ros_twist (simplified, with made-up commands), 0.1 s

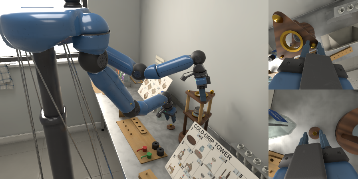R 614 95 73, 36 21 -91, 51 -86 0, 40. L 658 -152 349, 21 -12 -97, -48 -87 0, 27. Base. Camera 2 -996 824, 27 88 -40, 96 -30 1

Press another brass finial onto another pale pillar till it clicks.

right_twist: {linear: {x: 0.000, y: 0.000, z: 0.000}, angular: {x: 0.00, y: 0.00, z: 0.00}}
right_gripper: {position: 0.040}
left_twist: {linear: {x: 0.001, y: 0.000, z: 0.069}, angular: {x: 0.00, y: 0.00, z: 0.00}}
left_gripper: {position: 0.027}
cmd_vel: {linear: {x: 0.000, y: 0.000}, angular: {z: 0.00}}
